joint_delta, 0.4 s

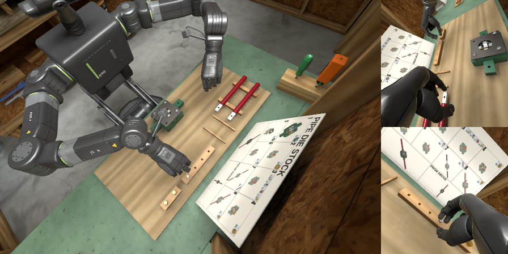R joints 109 33 -92 87 67 -67 52, 648 -120 100, 3 1 -100, 99 13 3, 15, tips 14 31 124, 24 62 125, 6 62 126, -10 40 66, -22 39 60. L joints 97 55 -68 100 100 -73 -15, 529 196 130, 0 0 -100, -50 87 0, 19, tips 15 -23 124, 15 -71 126, 6 -43 74, -10 -40 66, -22 -39 60. Torso joints 166. Base. Camera 819 -164 742, -33 25 -91, 76 64 -10

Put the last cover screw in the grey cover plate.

R480460496402470503521500t500500500i500500500m500500500r500500500l501500499 L500501500501500500501499t500500500i500500500m500499500r500500500l500500500 B500500500
